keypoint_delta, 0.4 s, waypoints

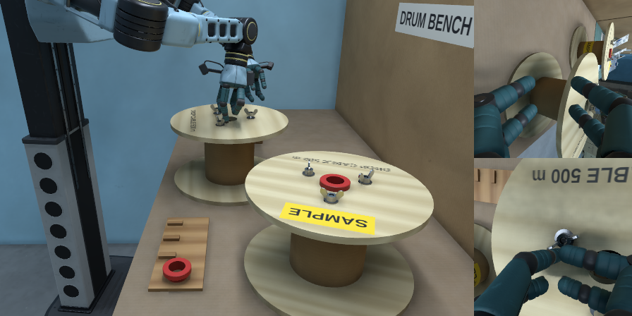R -25 293 942, -15 95 -27, -17 24 96, 0, tips 1 4 131, 19 13 105, -19 12 106, -19 -12 106. L 69 295 1235, 24 54 -81, 5 -84 -55, 38, tips 19 27 131, 19 -27 131, -19 -27 131, -19 27 131. Base. Camera 1299, 0 40 92, 100 0 0

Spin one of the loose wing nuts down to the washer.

R464501509500499499500499499t499496501i500501501m500500500r500500501 L499499499500497497500504502t500501500i500499500m500499499r500500500 B500500500
